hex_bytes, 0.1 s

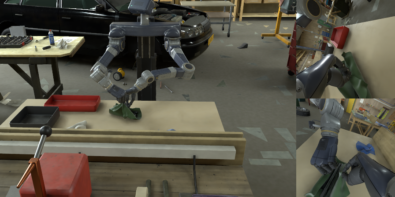R -173 802 1660, 10 95 28, 94 0 -33, 0, tips 15 40 123, 16 54 124, 7 45 63, -11 43 56, -22 42 51. L -145 858 1715, -17 89 -42, 94 1 -35, 0, tips 14 -36 124, 24 -45 124, 6 -46 125, -10 -43 56, -22 -41 51. Base. Camera 1744, 0 43 90, 100 1 0

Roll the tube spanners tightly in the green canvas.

7F97FE7FF7FE80F7F1FFF8008008008008008008008008008008008008008008007FC7FF8138068167FCFFF800800800800800800800800800800800800800800800800800800
